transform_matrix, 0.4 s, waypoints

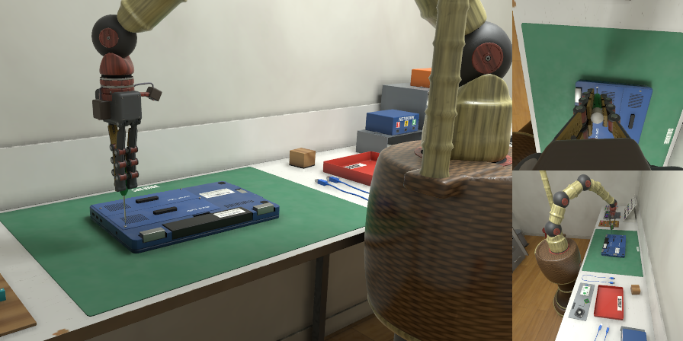R 468 518 136, 0 -1 -100, 100 9 0, 13. Base. Camera -498 965 448, 74 -61 -27, -63 -78 2
matrix: -0.094 0.996 -0.003 0.468 0.995 0.094 -0.009 0.518 -0.009 -0.004 -1.000 0.136; gripper: 0.013
base: 0.000 0.000 0.000

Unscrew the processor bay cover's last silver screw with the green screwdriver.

matrix: 0.763 0.646 -0.004 0.467 0.646 -0.763 -0.003 0.517 -0.005 0.000 -1.000 0.136; gripper: 0.000
